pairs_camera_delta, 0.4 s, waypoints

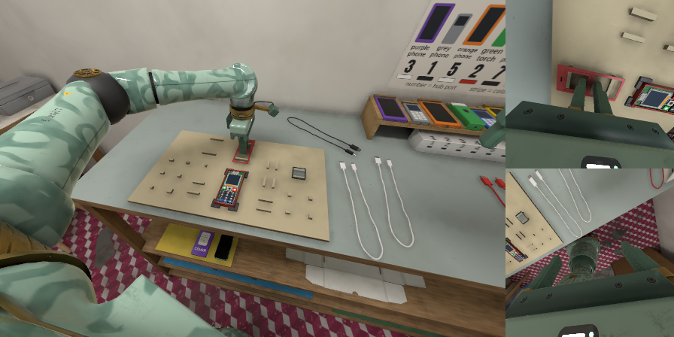R 341 -18 210, 0 68 73, 88 34 -32, 110. L -27 -67 621, 0 68 73, -21 71 -67, 16. Base. Head 28 47. Camera 438, 0 -68 -73

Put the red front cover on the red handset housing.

R: position x=+0 y=-1 z=+0 | L: position x=+0 y=+0 z=+0 rotation rx=+0.1 ry=-0.1 rz=+0.1 grip=-4 | base forward=+0 left=+0 turn_left=+0.0 | head pan=-0.1 tilt=+0.0
